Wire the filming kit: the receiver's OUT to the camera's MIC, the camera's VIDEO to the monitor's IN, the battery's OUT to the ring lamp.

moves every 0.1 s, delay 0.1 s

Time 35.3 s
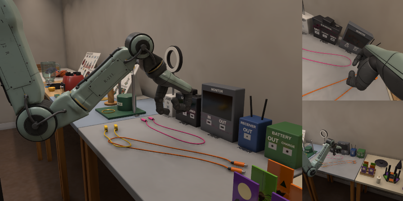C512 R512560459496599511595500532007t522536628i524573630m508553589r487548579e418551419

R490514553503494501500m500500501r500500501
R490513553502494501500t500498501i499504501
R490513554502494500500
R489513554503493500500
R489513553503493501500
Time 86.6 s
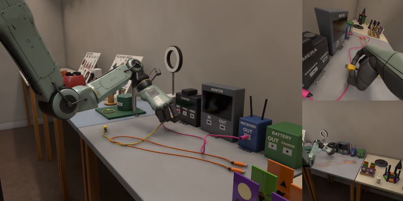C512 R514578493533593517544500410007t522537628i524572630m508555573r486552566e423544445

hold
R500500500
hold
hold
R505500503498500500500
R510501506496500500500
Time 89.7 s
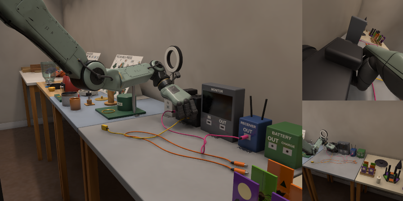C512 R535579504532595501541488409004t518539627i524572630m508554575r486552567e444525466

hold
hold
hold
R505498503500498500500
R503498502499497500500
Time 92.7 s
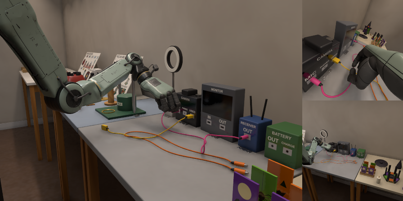C512 R513570499529595511565489424005t523539628i524574629m508552589r487548579e423544447

R473499495502474501500i499502501
R464500495502471501500
R457501494502468501500
R454502494502466502500
R452502494502464503500
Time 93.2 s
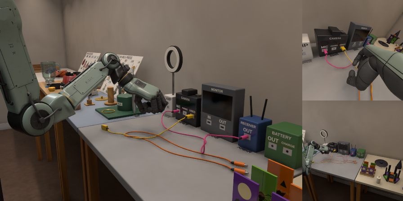C512 R492570496516595527596492472008t522537628i523576630m508552590r487548580e404552423

R451502494502463503500
R450503494502462503500
R453506495501463504500
R456509496501465504500
R461512497501468504500
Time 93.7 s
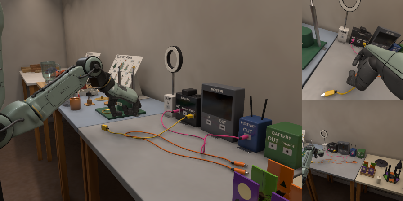C512 R464572494490595531592497540008t522537628i523576630m508552590r487548580e388552404

R466514497500471504500
R476513498500478503500
R485511499500486502500
R493507500500493502500
hold
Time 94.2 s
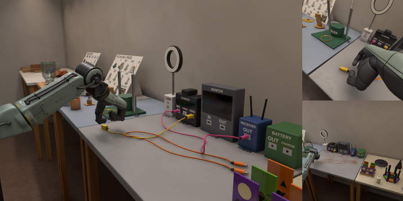C512 R452578493476594524572500569008t522537628i523576630m508552590r487548580e384551402

hold
hold
hold
R498503503500499500500
R496506506500497500500
R494510509500495500500
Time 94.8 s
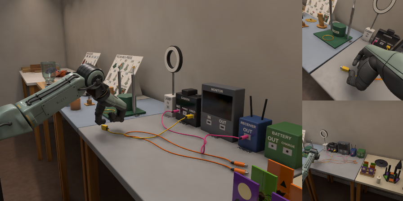C512 R451579495475594524570500571008t522537628i523576630m508552590r487548580e384551402

R494512511500494500500
R495513509500496500500
R497512504
R498512501
R499510500
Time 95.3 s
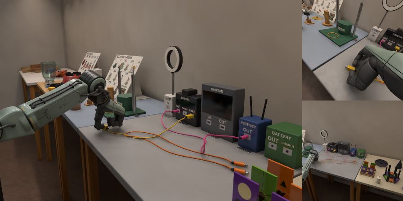C512 R449586498474594522566501575008t522537628i523576630m508552590r487548580e385552402

R500507500
R501504500
R501502500
hold
Rt499501500i500499500
Rt499505500i500495500
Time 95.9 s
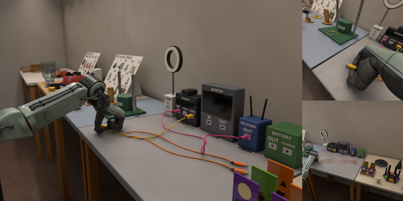C512 R449588498474594523567500575008t523537628i524576630m508552590r487548580e385551402

hold
Rt500503501i501496501
Ri501495501
Rt500501500i501495500
R499502500500499500500t500498500i500499499
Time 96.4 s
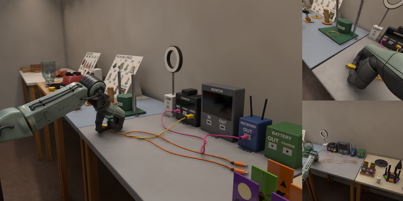C512 R449587498474594523567500575001t522541629i525569631m508552590r487548580e385551402

Rt501508496i501492495m500500498r500501498
R499502499500500500500t502518490i503483489m500499496r500500496
R500501500t504525485i505477484
Rm500500496r500500496
Rt504525486i505476484m500500496r500500497
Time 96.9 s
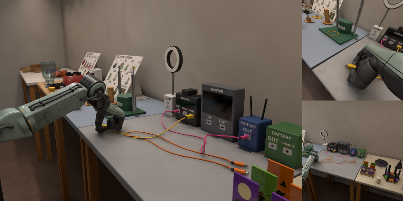C512 R449588498474594523566500575000t523542627i525568630m508552585r487548576e385551402

Rm500500496r500500497
Rt504526485m500500496r500501497
hold
Ri506476482m500500496r500501497
R501499500500504500500
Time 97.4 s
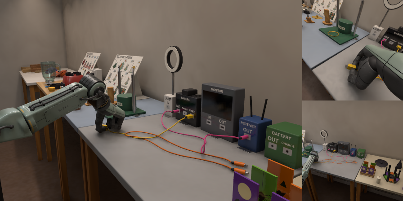C512 R449587498474594523566500575000t522542628i524568631m508552579r486550571e385551402

R502496500500509500500m500501497r500501497
R506492503500515500500t504524486i505477484
R512490507500520500500t503520489i504480487m500501498r500501498
R519494511500524500500t504522487i505478485m500501499r500502499
R523498514500525500500t504525485i505475482
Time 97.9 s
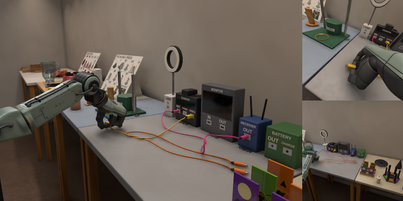C512 R456584502484594530588500547000t522543628i525568631m508554575r486552567e387552401

R521503512500518500500
R515507508
R508508505t504524485i505476482
R503507502500500499500t503520488i504479486m500501499r500500499
R501504500t503516491i503483489m500501498r500501498
